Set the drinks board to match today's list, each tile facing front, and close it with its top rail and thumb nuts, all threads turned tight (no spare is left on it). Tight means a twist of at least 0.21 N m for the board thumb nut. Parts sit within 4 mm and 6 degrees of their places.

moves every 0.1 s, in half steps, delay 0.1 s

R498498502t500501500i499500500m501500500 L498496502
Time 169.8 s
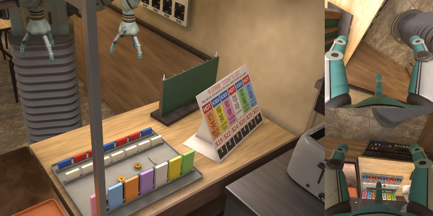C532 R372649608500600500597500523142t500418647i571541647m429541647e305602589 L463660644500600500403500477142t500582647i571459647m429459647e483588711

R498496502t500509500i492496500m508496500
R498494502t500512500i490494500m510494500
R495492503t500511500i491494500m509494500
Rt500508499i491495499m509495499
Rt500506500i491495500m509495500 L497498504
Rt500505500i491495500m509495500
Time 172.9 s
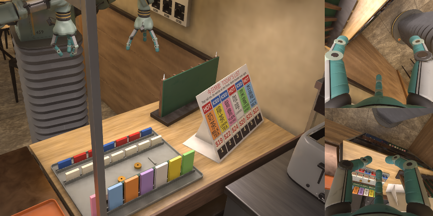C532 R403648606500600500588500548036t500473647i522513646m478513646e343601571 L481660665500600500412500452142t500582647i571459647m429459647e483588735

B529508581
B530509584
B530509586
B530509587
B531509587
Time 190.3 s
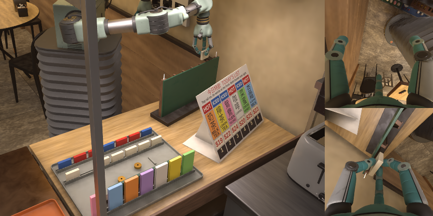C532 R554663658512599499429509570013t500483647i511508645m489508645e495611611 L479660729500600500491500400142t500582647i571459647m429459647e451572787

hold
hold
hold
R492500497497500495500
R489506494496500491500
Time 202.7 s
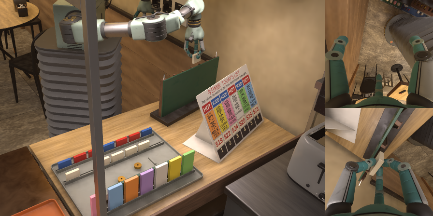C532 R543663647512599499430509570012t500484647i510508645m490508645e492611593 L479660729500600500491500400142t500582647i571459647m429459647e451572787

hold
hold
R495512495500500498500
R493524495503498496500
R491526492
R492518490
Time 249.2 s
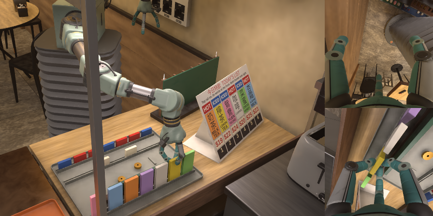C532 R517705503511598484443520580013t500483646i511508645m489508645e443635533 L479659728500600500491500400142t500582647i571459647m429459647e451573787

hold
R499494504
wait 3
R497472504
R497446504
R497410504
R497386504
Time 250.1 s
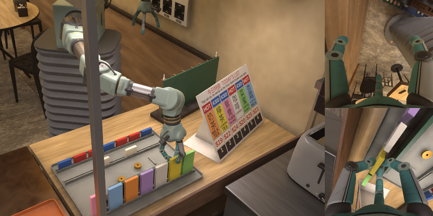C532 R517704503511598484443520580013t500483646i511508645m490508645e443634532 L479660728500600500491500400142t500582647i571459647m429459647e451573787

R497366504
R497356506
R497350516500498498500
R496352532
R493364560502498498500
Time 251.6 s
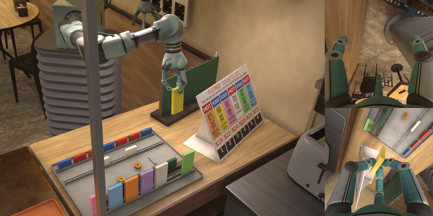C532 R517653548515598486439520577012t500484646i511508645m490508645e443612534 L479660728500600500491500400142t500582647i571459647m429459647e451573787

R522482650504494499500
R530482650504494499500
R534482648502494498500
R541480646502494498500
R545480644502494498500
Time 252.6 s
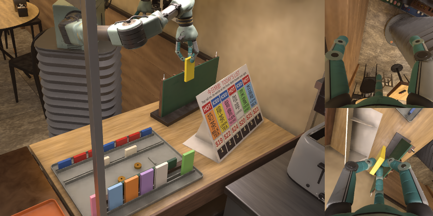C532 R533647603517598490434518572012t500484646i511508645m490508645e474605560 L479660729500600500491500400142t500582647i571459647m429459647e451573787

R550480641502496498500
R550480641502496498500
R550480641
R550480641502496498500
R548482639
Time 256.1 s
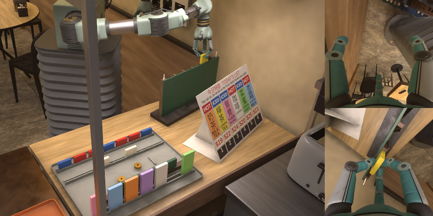C532 R556669658512599489431516570012t500484646i511508645m490508645e495616618 L479660729500600500491500400142t500582647i571459647m429459647e451573787

hold
hold
hold
hold
hold
R496498497
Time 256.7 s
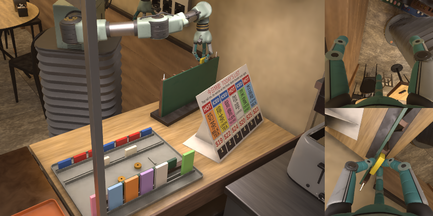C532 R555673658512599489431516570012t500484646i511508645m490508645e496619617 L479660729500600500491500400142t500582647i571459647m429459647e451573787

R495498495
R495500495
hold
hold
hold
Rt500505498i498498499
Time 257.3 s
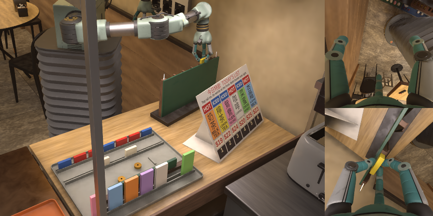C532 R555673658512599489430516570012t500484646i511508645m490508645e496619617 L479660729500600500491500400142t500582647i571459647m429459647e451573787

Rt500502499i499499499m501499499
Rt500499500i501500500m499500500
Rt500498500i502501500m498501500
Rt500497500i503501500m497501500
Rt500496500i504502500m496502500
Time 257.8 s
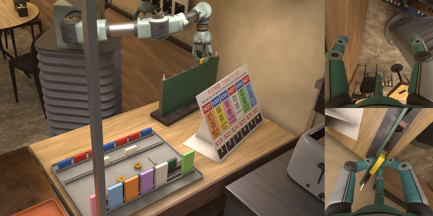C532 R555673658512599489431516570015t500482647i512509645m489509645e496619617 L479660729500600500491500400142t500582647i571459647m429459647e451573787

Rt500497500m496502500
Ri504501501m495502501
R496496497i504501501m496501501
R495476495m496500501
R494450491t500499500i503501501m497500501
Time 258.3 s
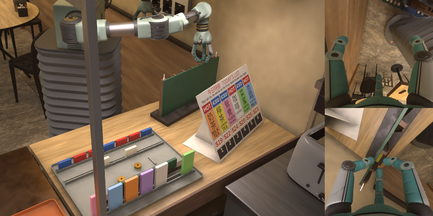C532 R555673658512599489431516570025t500478647i517511646m483511646e496619617 L479660729500600500491500400142t500582647i571459647m429459647e451573787

R480442464
R462452430t500499500i502501501m498501501
R446474395t500499500
R436496372t500499500i502500500e481512346
R432510362i501500500
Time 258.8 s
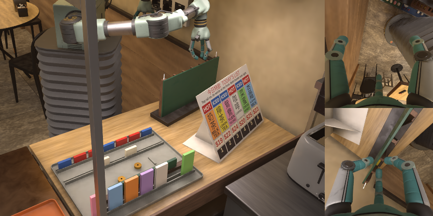C532 R550665648512599489431517570029t500477647i519512647m480511647e495614606 L479660729500600500491500400142t500582647i571459647m429459647e451573787

R428518359t500499500i501500500m499501500
R428520361500502502500
R427520363500504502500t500499500i501501500
R427520363m499500500
R426520360500504500500t500499500i501501500
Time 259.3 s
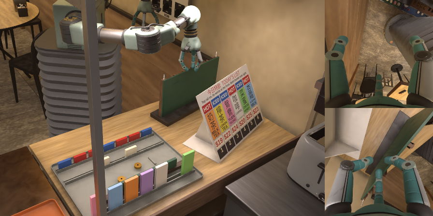C532 R537669622512599489431516571032t500476647i521512647m479512647e487617576 L479660729500600500491500400142t500582647i571459647m429459647e451573787

R428520359
R428520359500504500500t500499500i501500500m499501500
R428520359
R428520361498504502500t500499500i501500500m499501500
R428520361498504502500
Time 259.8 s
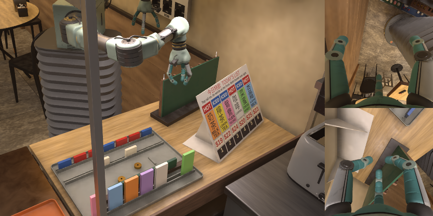C532 R523673595512599489433517572034t500475647i522512647m478513647e471621552 L479660729500600500491500400142t500582647i571459647m429459647e451573788

R427520363498504500500t500499500i501501500m499500500
R429520363498506500500
R427520363
R430520361498506500500
R430520361
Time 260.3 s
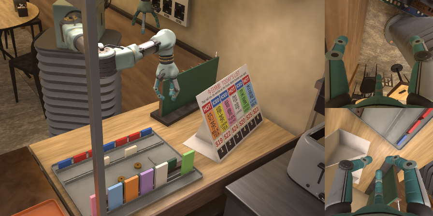C532 R510677569512598487435517574036t500474647i523513647m477513647e449623535 L479660728500600500491500400142t500582647i571459647m429459647e451573787

R429520363498504500500
R427520363498504500500
R427520363498506500500
R429520363
R429518363498506500500
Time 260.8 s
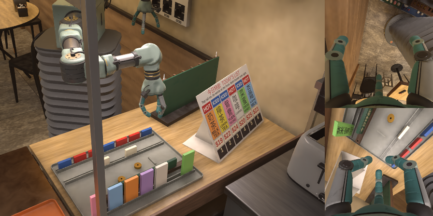C532 R496682542512598486437518576036t500474647i523513647m477513647e426626526 L479659728500600500491500400142t500582647i571459647m429459647e451573787

R429518363
R429518363498504498500
R429520363498504498500
R427520363
R429518363498504500500
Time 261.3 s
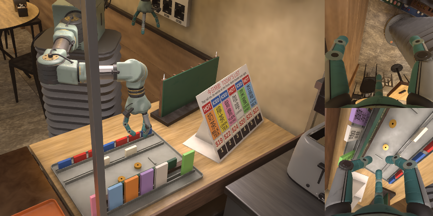C532 R483686516512598486440518578036t500474647i523513647m477513647e407626524 L479659728500600500491500400142t500582647i571459647m429459647e451573787

R427518363498504500500
R429518363498504500500
R429518363
R429518363498504500500
R427518363
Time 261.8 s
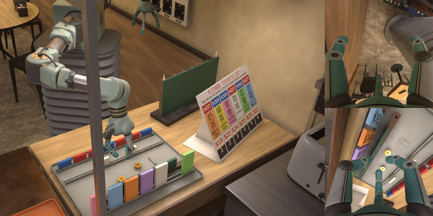C532 R470691490512598485441519579036t500474647i523513647m477513647e397626524 L479659728500600500491500400142t500582647i571459647m429459647e452573787

R427518365
R430518369
R435516376
R446514395
R454510416
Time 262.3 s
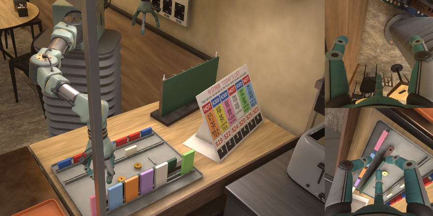C532 R456695464511598485442518580036t500474647i523513647m477513647e400627524 L479659728500600500491500400142t500582647i571459647m429459647e451573787

R471504448
R483500472
hold
R494496499498500500500
R496496501
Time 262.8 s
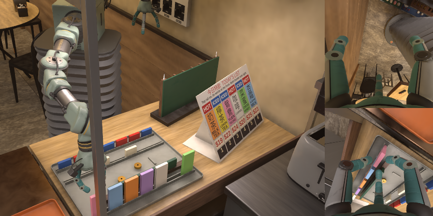C532 R452696455512598485442519579036t500474647i523513647m477513647e408629524 L479659728500600500491500400142t500582647i571459647m429459647e451573787

hold
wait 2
R499496504
R501496506
hold
hold
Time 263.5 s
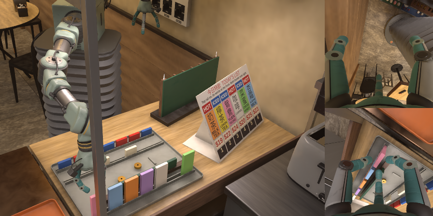C532 R452696455512598484442519579036t500474647i523513647m477513647e407629524 L479659728500600500491500400142t500582647i571459647m429459647e451573787

R499496504
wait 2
R499510504
R499522506
R499532506
R499536506
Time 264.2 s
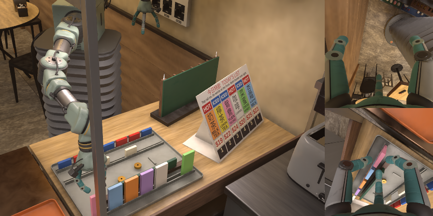C532 R452698456512598484442519579036t500474647i523513647m477513647e407629524 L479659728500600500491500400142t500582647i571459647m429459647e451573787

R499534506
R497532506
R497522504
hold
hold
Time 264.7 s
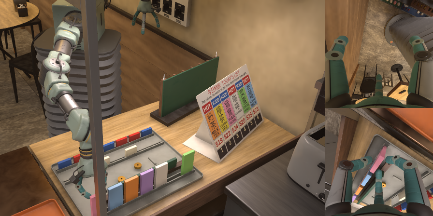C532 R452705456511598484442519579036t500474647i523513647m477513647e409631524 L479659728500600500491500400142t500582647i571459647m429459647e451573787

Rt500504500i496498500m504498500
R497496504t500512500i490494500m511494500
Rt500512500i490494500
Rt500502499i497498499m504498498
Rt500505498i493496497m507495496
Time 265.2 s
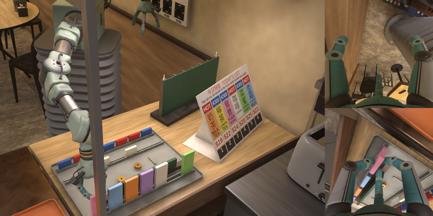C532 R452705456512598484442519579020t500483647i516509647m485509647e409631524 L479659728500600500491500400142t500582647i571459647m429459647e451573787

hold
hold
hold
hold
R500470502
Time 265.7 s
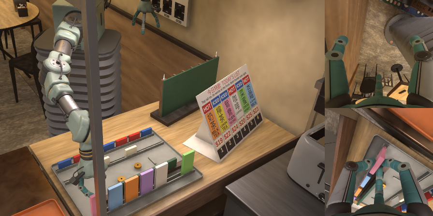C532 R452705456512598484442519579013t500483647i511508645m489508645e409631524 L479659728500600500491500400142t500582647i571459647m429459647e451573787

R500442502
R500406502
R497380504
R497358506
R499346508
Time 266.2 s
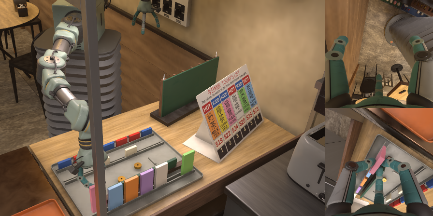C532 R453692456512598484442519579012t500483647i510508645m490507645e406628524 L479659728500600500491500400142t500582647i571459647m429459647e451573787

R504344521
R512348537500500500500
R525364563500498500500
R537382590
R548410614500498498500
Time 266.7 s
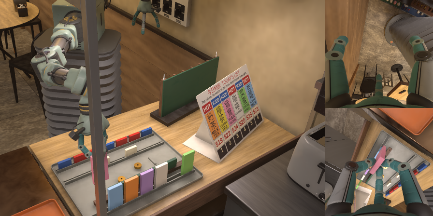C532 R455665462512598484442520579012t500483647i510508645m490507645e404624524 L479659728500600500491500400142t500582647i571459647m429459647e451573787

R556434630500498498500
R560456641502496498500
R563468646
R565474648504496501500
R564478650504496501500
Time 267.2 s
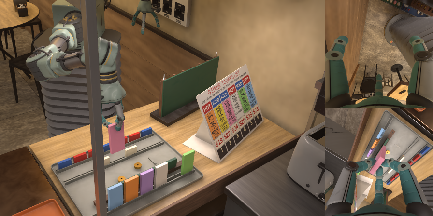C532 R467653486513598484441521578012t500483647i510508645m490507645e400623524 L479659728500600500491500400142t500582647i571459647m429459647e451573787

R564478650504494499500
R562478650
R563476648504494499500
R563476648e570490507
R563474648504494499500e579482510
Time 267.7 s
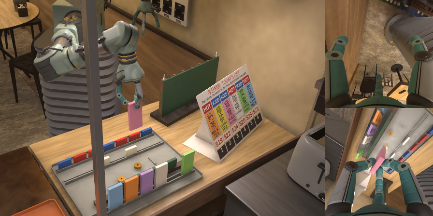C532 R480649513514598486439520576012t500483647i510508645m490507645e407623524 L479659728500600500491500400142t500582647i571459647m429459647e452573787

R563476648e585476513
R563474646502494498500e589472516
R563474646e595460523
R563474646502494498500e597458528
R561476645e601460535
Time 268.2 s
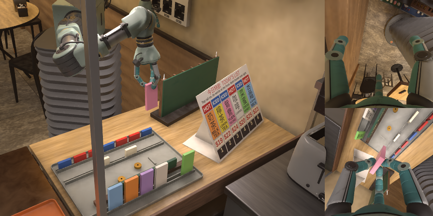C532 R493645541515598488436519575012t500483647i510508645m490507645e422618526 L479659728500600500491500400142t500582647i571459647m429459647e451573787

R561476645502494498500e608458544
R561478647e611464551
R563482646502496498500
R563484646502496498500
R563490648504496499500
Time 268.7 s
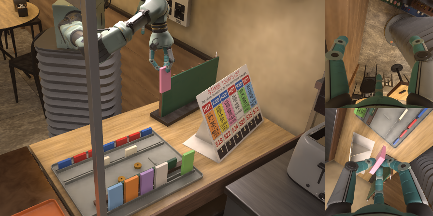C532 R506642568516598489434519573012t500483647i510508645m490507645e442611533 L479660728500600500491500400142t500582647i571459647m429459647e451573787

R563492648504496499500
R563498648502496498500e608482589
R563502646502496498500e603480596
R563506646502496498500e599486603
R563508646502496498500e596498609
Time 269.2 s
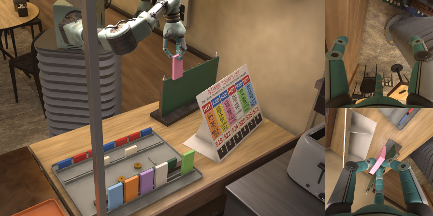C532 R519641596517598491432518572012t500483647i510508645m490507645e464607548 L479659729500600500491500400142t500582647i571459647m429459647e451573787

R561512645
R563512644
R561514643500498498500
R561514643
R558514639
